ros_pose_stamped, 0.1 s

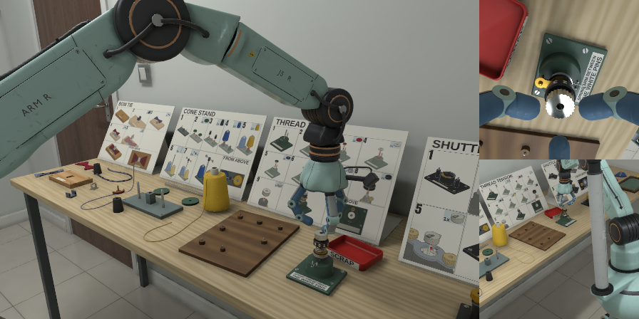R 576 -163 114, 0 -1 -100, -100 8 0, 36, tips 0 -26 133, 23 13 132, -22 13 132. Camera 20 -565 459, 62 74 -28, 76 -65 -2
pose: {position: {x: 0.5764, y: -0.1627, z: 0.1135}, orientation: {x: 0.678, y: -0.735, z: 0.003, w: 0.000}}
gripper: {position: 0.0357}
thumb: {thumb_x: 0.0000, thumb_y: -0.0257, thumb_z: 0.1327}
index: {index_x: 0.0225, index_y: 0.0131, index_z: 0.1323}
middle: {middle_x: -0.0223, middle_y: 0.0130, middle_z: 0.1324}

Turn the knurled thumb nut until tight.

pose: {position: {x: 0.5735, y: -0.1626, z: 0.1495}, orientation: {x: 0.676, y: -0.734, z: 0.049, w: -0.030}}
gripper: {position: 0.0355}
thumb: {thumb_x: 0.0000, thumb_y: -0.0256, thumb_z: 0.1327}
index: {index_x: 0.0224, index_y: 0.0130, index_z: 0.1324}
middle: {middle_x: -0.0222, middle_y: 0.0131, middle_z: 0.1324}
